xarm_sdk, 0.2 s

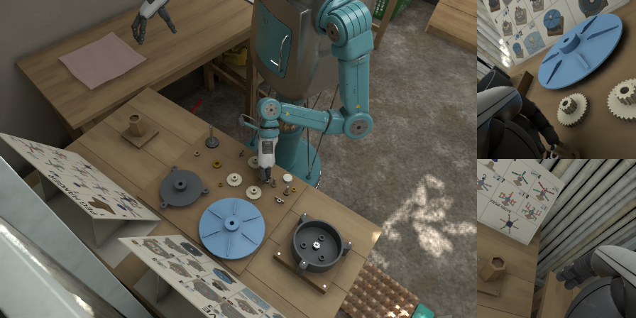R 475 -159 311, 0 0 -100, 100 0 0, 96, tips 15 -12 123, 21 106 124, 4 106 125. L 338 321 32, 2 5 -100, -44 -90 -5, 8, tips 17 -29 107, 18 -62 108, 6 -43 74. Camera 709 821 973, -28 -51 -81, -88 48 1
right.set_servo_cartesian([475.5, -158.5, 310.7, -180.0, 0.0, 90.0])
right.set_gripper_position(850)
right.move_thumb(15.0, -12.0, 123.1)
right.move_index(21.2, 105.6, 124.3)
right.move_middle(4.0, 106.3, 125.3)
left.set_servo_cartesian([337.6, 320.7, 31.7, -177.0, 0.1, -25.9])
left.set_gripper_position(73)
left.move_thumb(17.2, -29.2, 106.5)
left.move_index(18.3, -61.8, 107.7)
left.move_middle(6.2, -43.2, 74.0)

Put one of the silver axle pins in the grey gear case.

right.set_servo_cartesian([475.5, -158.5, 310.7, -180.0, 0.0, 89.9])
left.set_servo_cartesian([337.4, 320.8, 31.6, -177.0, 0.1, -25.9])
left.set_gripper_position(33)
left.move_thumb(17.2, -32.2, 106.6)
left.move_index(18.3, -56.8, 107.7)
left.move_middle(6.2, -43.6, 73.7)
